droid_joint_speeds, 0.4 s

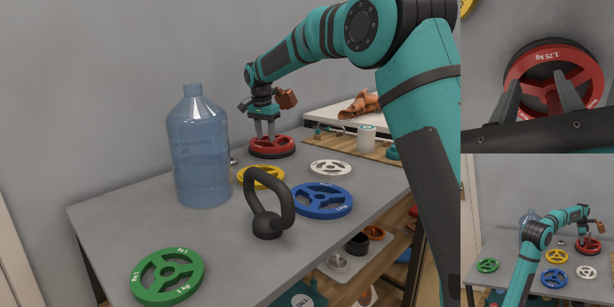R joints -2 27 79 -6 71 63, 926 16 75, 5 -9 -99, 86 52 0, 46. Base. Camera -13 358 394, 91 -20 -35, -24 -97 -7

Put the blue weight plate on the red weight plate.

[0.01, -0.37, 0.51, 0.05, -0.10, -0.18, 0.59, 0.000, 0.000, 0.000]
